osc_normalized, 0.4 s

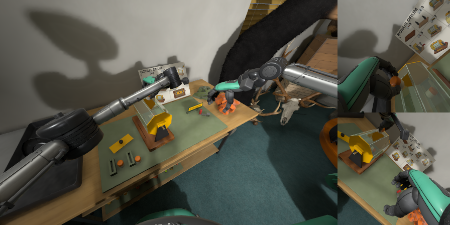R 452 -295 288, 0 1 -100, 86 50 0, 57, tips 15 10 125, 21 83 125, 4 83 125, -13 83 121, -27 86 109. L 619 0 270, 18 38 -91, -91 -29 -31, 22, tips 15 -29 124, 24 -65 125, 6 -66 125, -10 -42 56, -22 -41 51. Base. Head -9 40. Camera 101 -14 605, 73 -12 -68, -16 -99 1

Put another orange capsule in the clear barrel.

[0.000, 0.000, 0.000, 0.000, 0.000, 0.000, -0.19, 0.000, 0.000, 0.000, 0.000, 0.000, 0.000, 0.000, 0.000, 0.000, 0.000, 0.000, 0.000, 0.000, 0.000, 0.000, 0.003, 0.003, -0.064, 0.000, 0.000, 0.000, 0.86, 0.000, 0.000, 0.000, 0.000, 0.000, 0.000, 0.000, 0.000, 0.000, 0.000, 0.000, 0.000, 0.000, 0.000, 0.000, 0.000, 0.000, 0.000, 0.000, 0.000]
